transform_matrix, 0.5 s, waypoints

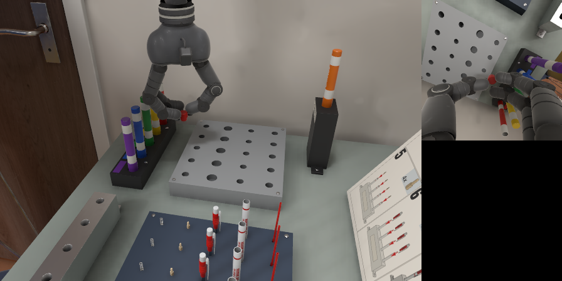R 625 8 88, 1 -1 -100, -100 -9 -1, 5, tips 0 -16 159, 15 15 161, -15 6 158. Camera 633 -598 418, 6 83 -55, 100 -8 -1
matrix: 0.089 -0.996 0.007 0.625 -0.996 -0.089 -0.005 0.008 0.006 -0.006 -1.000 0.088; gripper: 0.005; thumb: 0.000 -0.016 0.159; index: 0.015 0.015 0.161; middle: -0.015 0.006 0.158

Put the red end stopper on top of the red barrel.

matrix: 0.093 -0.996 0.005 0.592 -0.996 -0.093 -0.008 0.090 0.009 -0.004 -1.000 0.124; gripper: 0.000; thumb: 0.000 -0.012 0.157; index: 0.015 0.008 0.158; middle: -0.015 0.007 0.158
